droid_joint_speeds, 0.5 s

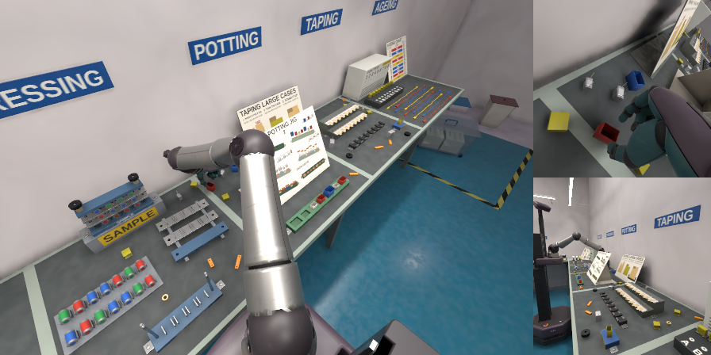R joints 35 65 42 69 -85 65 104, 669 -235 58, 0 0 -100, 27 -96 0, 20, tips 15 22 124, 15 72 126, 6 43 74, -10 40 66, -21 39 59. Torso joints 719. Base. Head -45 44. Camera 1 94 759, 51 -51 -70, -71 -70 0

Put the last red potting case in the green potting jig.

[-0.04, 0.09, -0.06, -0.05, -0.04, -0.05, 0.04, 0.89, 0.000, 0.012, 0.000, 0.000, -0.014, 0.000, 0.000, 0.000, 0.000, 0.000, 0.000, 0.000, 0.000, 0.000, 0.000, 0.000, 0.000, 0.000, 0.000, 0.00, 0.00]
